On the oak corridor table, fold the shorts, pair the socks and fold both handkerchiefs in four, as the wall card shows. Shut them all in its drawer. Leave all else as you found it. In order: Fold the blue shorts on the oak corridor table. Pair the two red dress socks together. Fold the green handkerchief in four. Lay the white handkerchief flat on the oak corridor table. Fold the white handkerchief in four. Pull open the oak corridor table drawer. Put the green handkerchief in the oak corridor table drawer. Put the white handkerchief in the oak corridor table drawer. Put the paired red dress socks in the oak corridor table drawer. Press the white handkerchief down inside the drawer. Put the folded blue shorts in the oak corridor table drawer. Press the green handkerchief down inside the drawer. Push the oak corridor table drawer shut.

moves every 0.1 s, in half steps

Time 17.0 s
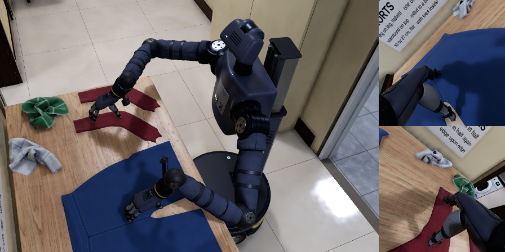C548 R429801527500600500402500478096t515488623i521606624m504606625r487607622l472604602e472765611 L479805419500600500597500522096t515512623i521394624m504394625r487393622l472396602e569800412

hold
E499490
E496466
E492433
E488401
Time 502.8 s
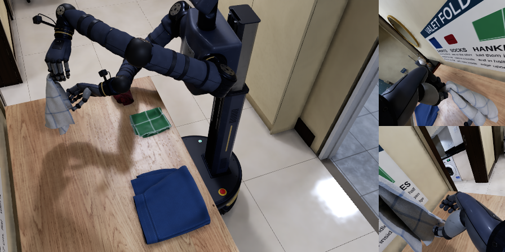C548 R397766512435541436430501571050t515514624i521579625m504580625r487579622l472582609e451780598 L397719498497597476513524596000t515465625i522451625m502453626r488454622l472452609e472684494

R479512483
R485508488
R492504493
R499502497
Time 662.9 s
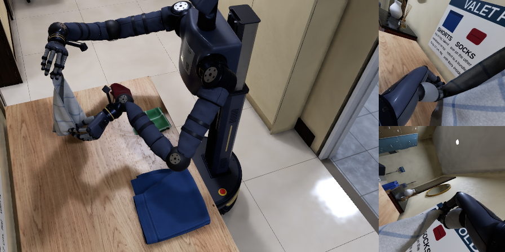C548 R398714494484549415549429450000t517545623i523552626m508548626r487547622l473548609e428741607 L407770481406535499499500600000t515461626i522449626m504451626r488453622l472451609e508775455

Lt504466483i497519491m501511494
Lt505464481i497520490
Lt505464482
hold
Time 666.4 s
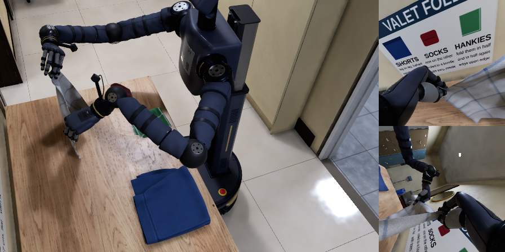C548 R390727510494548412560432459000t517545623i523552626m508548626r487547622l473548609e429747610 L413746461462592512577524559000t514457624i522449626m503452626r488453622l472451609e519735432

R495510513499496502500e500498506 L496470500486518482500
R493510512499496502500 L493470502486518482500
R492512514499496502500 L492472503483520483500
R494512515501496503500 L492472503483520483500
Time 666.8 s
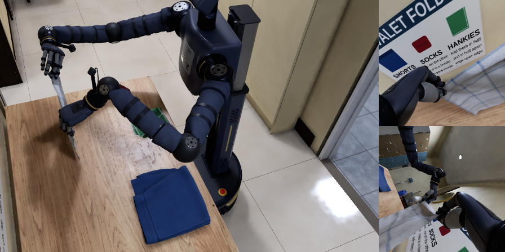C548 R389729513496547412562432461000t517545623i523552626m508548626r487547622l473548609e429747611 L413740461476597505588519544000t514456624i522449626m503452626r488453622l472451609e513730433

R492510514501496503500 L492470503486518482500
R493508512499496502500 L494474504487516484500
R496508511 L494478504488514487500
R496508509500498500500 L495484502491510490500
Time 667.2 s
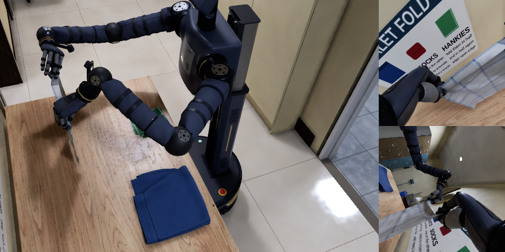C548 R388731515497547412564433462000t517545623i523552626m508548626r487547622l473548609e429747611 L411735461487599499594512532000t514456624i522448626m503452626r488453622l472451609e506725436

R496504509 L497488503492508493500
L500494500
hold
L501500496
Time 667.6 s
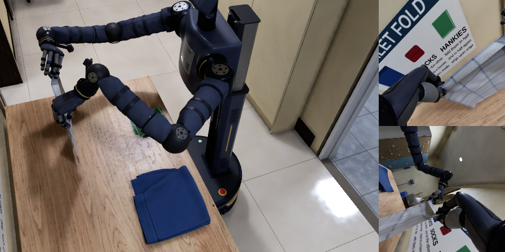C548 R388732516498547412564433463000t517545623i523552626m508548626r487547622l473548609e429747611 L411734462490599496595511529000t514456624i522448626m503452626r488453622l472451609e504723437

hold
R499500502
hold
hold
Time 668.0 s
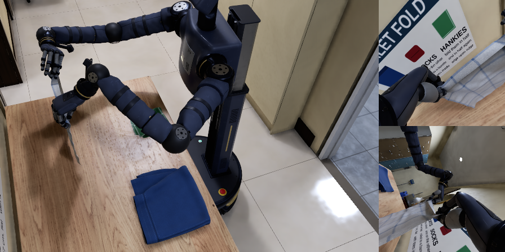C548 R388732516498547412564433463000t517545623i523552626m508548626r487547622l473548609e429747611 L411734462490599496595511529000t514456624i522448626m503452626r488453622l472451609e504723437

hold
hold
hold
hold
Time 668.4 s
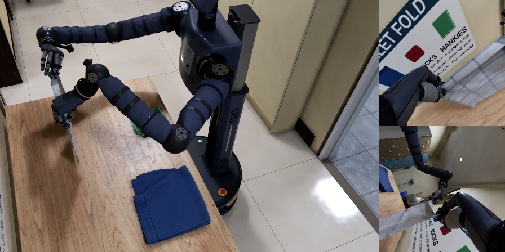C548 R388732516498547412564433463000t517545623i523552626m508548626r487547622l473548609e429747611 L411734462490599496595511529000t514456624i522448626m503452626r488453622l472451609e504723437

hold
hold
hold
hold
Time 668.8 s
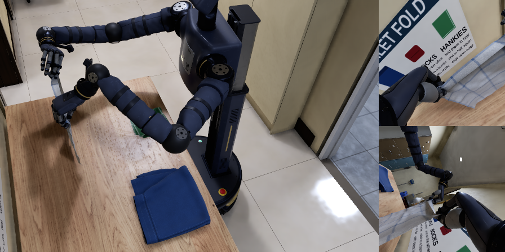C548 R388732516498547412564433463000t517545623i523552626m508548626r487547622l473548609e429747611 L411734462490599496595511529000t514456624i522448626m503452626r488453622l472451609e504723437

hold
hold
hold
hold
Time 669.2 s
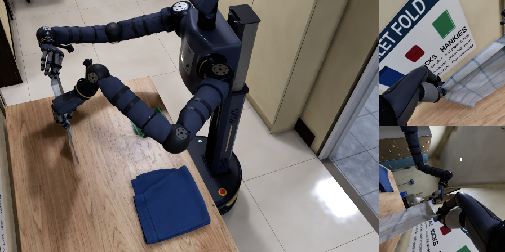C548 R388732516498547412564433463000t517545623i523552626m508548626r487547622l473548609e429747611 L411734462490599496595511529000t514456624i522448626m503452626r488453622l472451609e504723437

hold
hold
hold
hold
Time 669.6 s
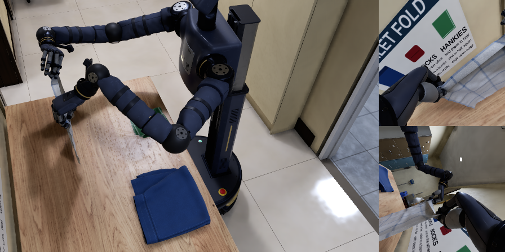C548 R388732516498547412564433463000t517545623i523552626m508548626r487547622l473548609e429747611 L411734462490599496595511529000t514456624i522448626m503452626r488453622l472451609e504723437

hold
R497516501 L497516497499500502500
R496536499 L494532498498498506500
R498552499 L496548499496498509500
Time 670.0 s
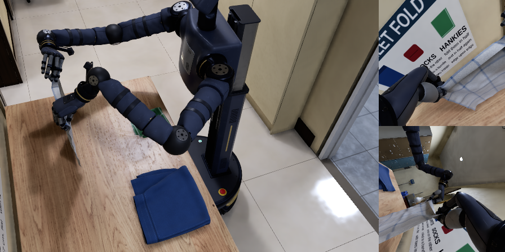C548 R387737515498547412564433463000t517545623i523552626m508548626r487547622l473548609e430749611 L410738462487599495595514530000t514456624i522448626m503452626r488453622l472451609e505725436

R504556501 L504554500497500512500
R520556508502500501500e513536527 L522556509498500510500
R537552515504500501500 L537552515499500508500
R545548522504502501500 L544550519
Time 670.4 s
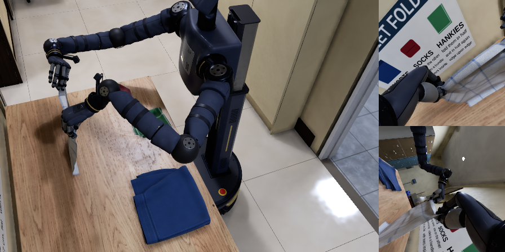C548 R392749517497548413564434461000t517545623i523552626m508548626r487547622l473548609e432756615 L415750464481598494593520529000t514456624i522449626m503452626r488453622l472451609e512732434

R545546522504502500500 L546548520
R546544520505502498500 L547546518
R547542518506502496500 L547544518499500497500
R548540521506502496500 L547542518500500494500
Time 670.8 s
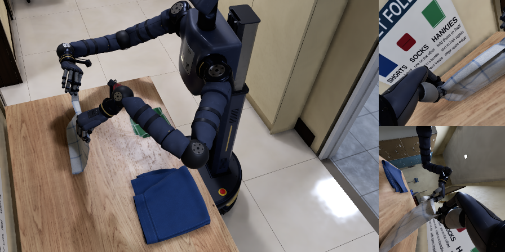C548 R402758521496552414562434457000t517545623i523552626m508548626r487547622l473548609e438766625 L425759468481598494594520529000t514456624i522449626m503452626r488453622l472451609e520735431

R547540523506500496500e525526546 L546542520503500493500
R548540521504500495500e525522546 L548540521503500493500
R550540522504502495500 L548540519503500493500
R550538522506502496500 L548538519503500493500
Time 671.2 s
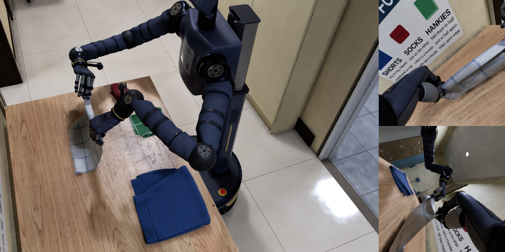C548 R413767526496555416559434454000t517545623i523552626m508548626r487547622l473548609e443771635 L435768472486599496594514530000t514456624i522448626m503452626r488453622l472451609e526737430

R550536522506502496500 L550538522502500490500
R551536522506502496500 L550536520503500488500
R551536522508502497500 L550536520504500489500e523496496
R551534522508502497500 L550536522504500489500
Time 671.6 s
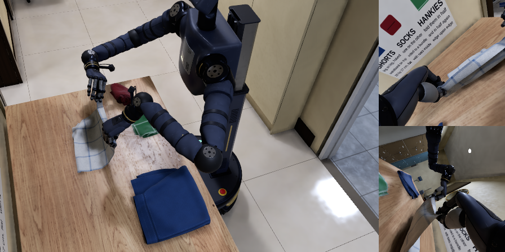C548 R424775530496559419556435450000t517545623i523552626m508548626r487547622l473548609e450775643 L446776477494600498595507530000t514456624i522448626m503452626r488453622l472451609e531738429

R551532522508502497500e526504544 L550532522503500488500
R553530523506500496500e526500544 L552530520504500484500
R553528523505500498500 L552528520505500483500
R550524522505502498500 L546526520506500485500
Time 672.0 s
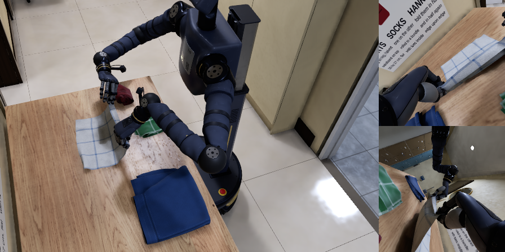C548 R435781535497562422554436446000t517545623i523552626m508548626r487547622l473548609e455776652 L458783481504600501595496530000t514456624i522448626m503452626r488453622l472451609e534738429

R542520519505502498500 L540522518505500487500
R533514515 L532516512503500488500
R522510511503500499500 L522510509502500490500
R510506506 L511504504
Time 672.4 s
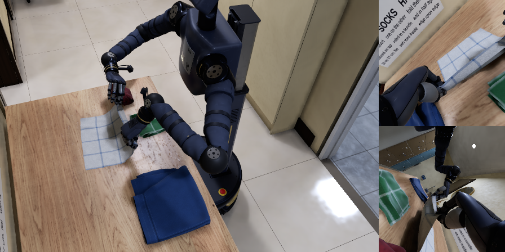C548 R441784537496564423553436444000t517545623i523552626m508548626r487547622l473548609e459776657 L464786484511599503595488530000t514456624i522448626m503452626r488453622l472451609e536738429

hold
L501500498
hold
R497498501 L498500499
R489498500501500498500 L489498496501502498500
R482498497501502496500 L475496492501502496500
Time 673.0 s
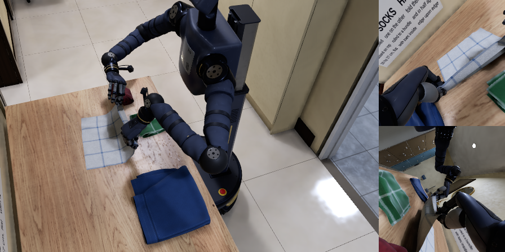C548 R441784538497564423553436444000t517545623i523552626m508548626r487547622l473548609e459776658 L463786484512599503595487529000t514456624i522448626m503452626r488453622l472451609e535739429

R472500494501502496500 L463496490502502494500
R466500493502504494500 L456496487503504493500
R462498494502504494500 L454498486502504490500
R462498494502504494500 L453498488502504490500
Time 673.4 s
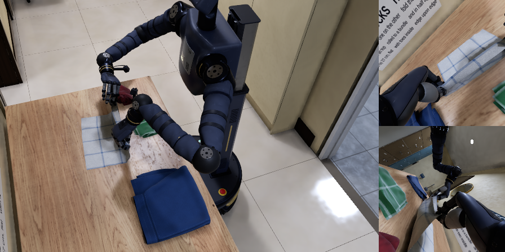C548 R435784536497565424549435442000t517545623i523552626m508548626r487547622l473548609e457776655 L455785482518598505594481527000t514456624i522448626m503452626r488453622l472451609e529740430

R460502493503504493500e481494484 L453502488501504492500
R460506493505504493500e481492484 L453504488503504493500
R461510491506504491500e482496480 L453508488503504493500
R461514491506504491500e485500477 L454512486501504492500
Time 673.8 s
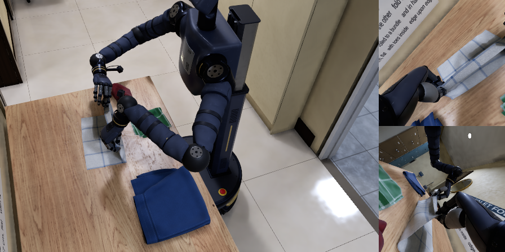C548 R427786534499568426544434439000t517545623i523552626m508548626r487547622l473548609e454775651 L446786480525597506594474524000t514456624i522448626m503452626r488453622l472451609e520741432

R460518493504504491500e486500475 L456516487502504490500
R460518493504504491500 L455516489502502490500
R460520493504502491500 L457518490501502492500
R460522493504502489500 L459522490502502490500
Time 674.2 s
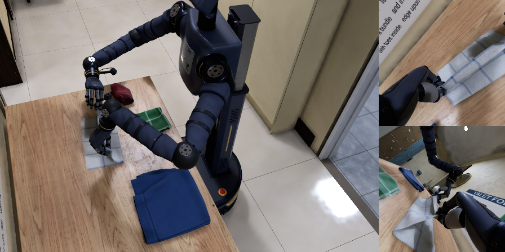C548 R418790533502569428538433436000t517545623i523552626m508548626r487547622l473548609e451776645 L437790478532594507592467522000t514456624i522448626m503452626r488453622l472451609e512743436

R464526492505502487500 L459526488502502490500e463504518
R464530492505502487500 L459528488502502490500e463500518
R464530492504502489500 L463528490502502490500e464506520
R468530494504502489500 L465530491502502490500e468512522
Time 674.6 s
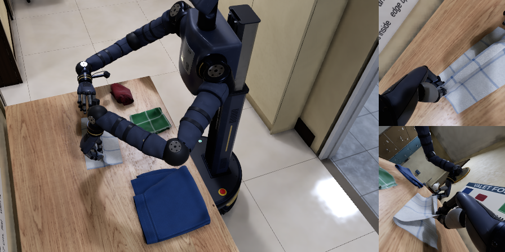C548 R411796531508571430530431434000t517545623i523552626m508548626r487547622l473548609e449776638 L429795476540591508589459520000t514456624i522448626m503452626r488453622l472451609e504744440

R472528494506504490500 L469530492503502493500e470510521
R476528495506504490500 L475526492502502494500
R483522495505502493500 L483520493500502496500
R488514497504500495500 L489514496500502496500
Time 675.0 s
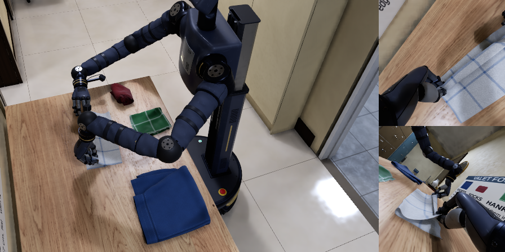C548 R406802530512573432524432431000t517545623i523552626m508548626r487547622l473548609e447776633 L424801475545589509587454518000t514456624i522448626m503452626r488453622l472451609e499746444

R494506500 L493508497
hold
hold
hold
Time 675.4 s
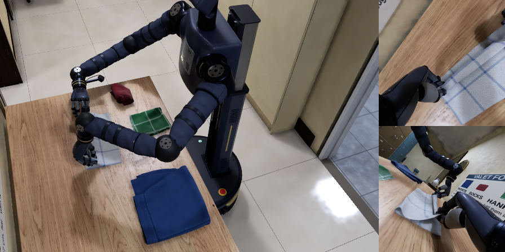C548 R406803529513573433523432430000t517545623i523552626m508548626r487547622l473548609e446776632 L423802474546588509587453518000t514456624i522448626m503452626r488453622l472451609e497746445

R496504500 L497502497
R492506499 L493506497
R489508500 L491508496
R491508501 L491508496
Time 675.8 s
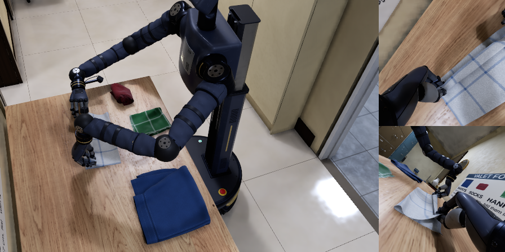C548 R404804529513573433523432430000t517545623i523552626m508548626r487547622l473548609e446776630 L422803474546588509587453518000t514456624i522448626m503452626r488453622l472451609e497747446

R492506499 L493508497
R492506499 L493506495
R494504500 L495504496
hold
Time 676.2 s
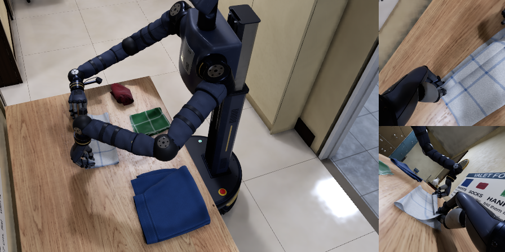C548 R403805529513573433523432430000t517545623i523552626m508548626r487547622l473548609e446776628 L421805474546588509587453518000t514456624i522448626m503452626r488453622l472451609e496747446

hold
hold
R501500503 L503500499
R503500503 L506500500
R505500504 L508500501
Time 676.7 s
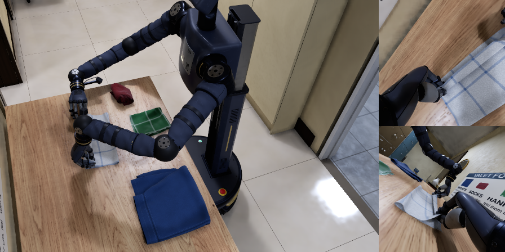C548 R403805529513573433523432430000t517545623i523552626m508548626r487547622l473548609e446776629 L421805474546588509587453518000t514456624i522448626m503452626r488453622l472451609e496747446

R506500507 L508500501
R506502507 L508500501
R505502504 L506500500
L504500500i496522490
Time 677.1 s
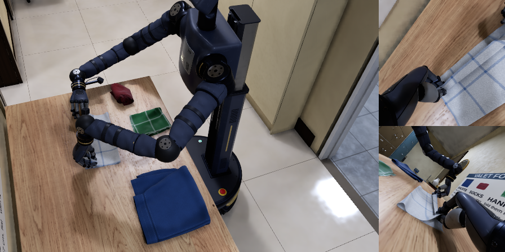C548 R405806529513573433523432430000t517545623i523552626m508548626r487547622l473548609e447777630 L423805474546588509587453518000t514456624i522448626m503452626r488453622l472451609e497748445

hold
hold
hold
Rt502524487i496483492m497491494r500502500l499502500
R499498504t500508496i498496498m497501498r500507500l497508501
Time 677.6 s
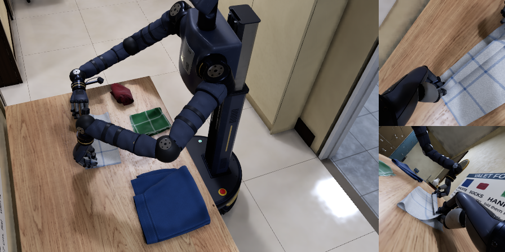C548 R405806529513573433523432430000t517545623i524553626m505548625r487548622l472549609e447777630 L423805474546588509587453518000t514456624i523448626m503452626r488453622l472451609e497748445

R497498503t499488500i499509499m499515499r499520502l500515501
R495498502t498480502i498510499m500520501r500515500l500516500
R495498502t498478502i498516499m500518500r501508499
Rt499488501i498510500m499508500r501505499l501507499
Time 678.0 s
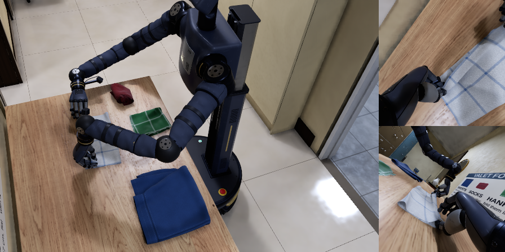C548 R404805530513573433523432430025t515528624i522568626m504568625r488564622l472566609e446777630 L423805474546588509587453518000t514456624i523449626m503452626r488453622l472451609e497748445

R498498499t500496500i499504500l501505500
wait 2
Rt500498501i500499500
hold
L500500500
R499500502t500497500
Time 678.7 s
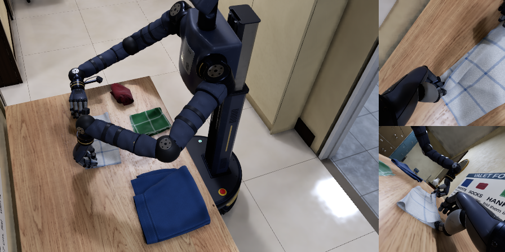C548 R403805530513573433523432430027t515527624i521568625m504568625r488568622l473570609e446776630 L423805474546588509587453518000t514456624i523449626m503452626r488453622l472451609e497748445

R496500511
R490500520
R484500530
R482498536e497490518
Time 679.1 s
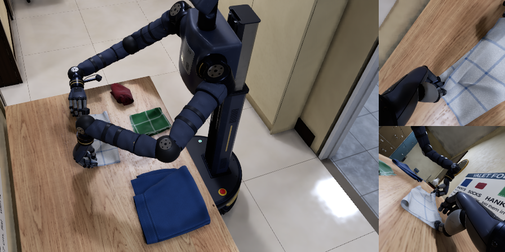C548 R401805534513573433523432430028t515526624i521568625m504568625r488568622l473570609e446776631 L423805474546588509587453518000t514456624i523449626m503452626r488453622l472451609e497748445

R484494537t500498501e496488522
R485490533504502501500
R486480531506502502500
R487474527507500503500t500501500
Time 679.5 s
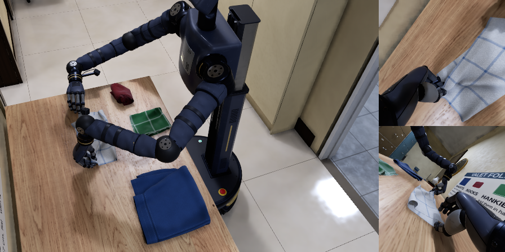C548 R398803541511575435523434429030t515524625i521568625m504568625r488568622l473570609e445773636 L423805474546588509587453518000t514456624i523449626m503452626r488453622l472451609e497748445

R491470524508500501500t500502499
R492472520506500500500
R494476515506500502500
R496482509
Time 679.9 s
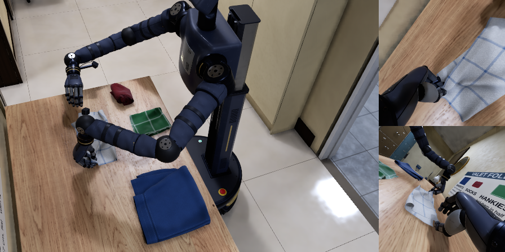C548 R396797546510578438524438425028t515526624i521568625m504568625r488568622l473570609e444769640 L423805474546588509587453518000t514456624i523449626m503452626r488453622l472451609e497748445

hold
R499498502
hold
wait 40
Rt500498500i500502500m500501500r500502500l500502500
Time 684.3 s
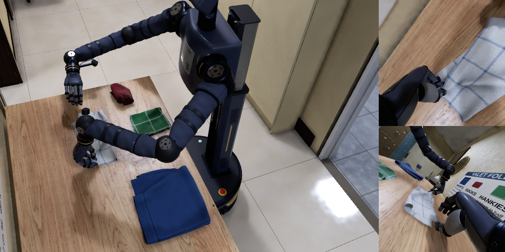C548 R396796546510578439524438425028t515526624i521568625m504568625r488568622l473570609e444769641 L423805474546588509587453518000t514456624i523449626m503452626r488453622l472451609e497748445

R501494496504506500500t500490500i500510500m500509500r500510500l500510500
R502490494510514502500t500482501i500518500m500516501r500517500l500518500
R502488490514520503500t500483500i500517500m500516500r500515500l501513500
R502488490516526504500m500511500r500511499e500476534
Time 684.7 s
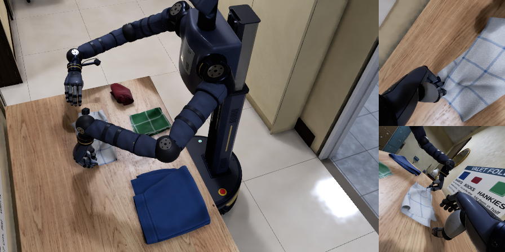C548 R396795545503583444516445418062t515509625i521586626m504585625r488585622l473587610e444767644 L423805474546588509587453518000t514456624i523449626m503452626r488453622l472451609e497748445

R503486488517528505500l500503499
R503488488517526505500
R503492486516526504500r500501500
R503494486515528506500
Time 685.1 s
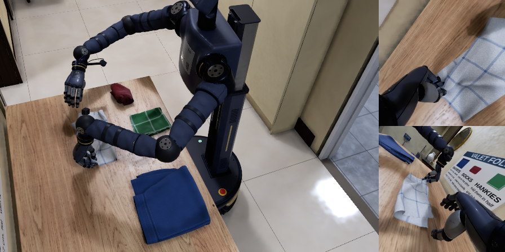C548 R396793543490589456500456410067t515506624i521588626m504588625r488588621l473590609e443761650 L423805474546588509587453518000t514456624i523449626m503452626r488453622l472451609e497748445

R503496486516526504500
R503496486516526504500
R503498486516526502500
R503498486517528500500
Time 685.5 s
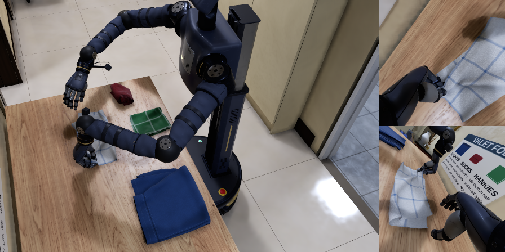C548 R396793540481594470483467407067t515506624i521588626m504588625r488589621l473590609e439754651 L423805474546588509587453518000t514456624i523449626m503452626r488453622l472451609e497748445

R502502484518528498500
R501504481516528498500
R498508482517528496500e487504463
R500512483517528496500
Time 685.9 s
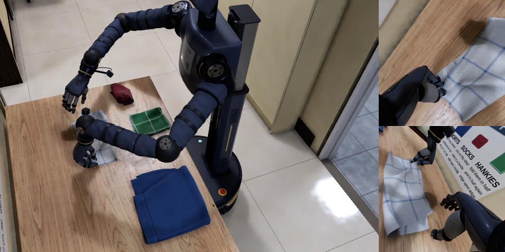C548 R396794537479597487464479409067t515506624i521588626m504588625r488589621l473590609e437754644 L423805474546588509587453518000t514456624i523449626m503452626r488453622l472451609e497748445

R500516483516528498500
R502520484517528496500
R501522486517528496500
R501524487516526498500
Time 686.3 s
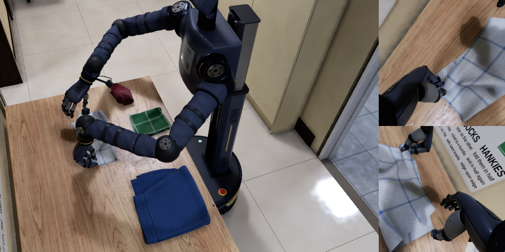C548 R396798535480598502445491417067t515506624i521588626m504588625r488589621l473590609e435756634 L423805474546588509587453518000t514456624i523449626m503452626r488453622l472451609e497748445

R501526492514522497500
R502524494511518498500
R501524498507510498500
R500522500
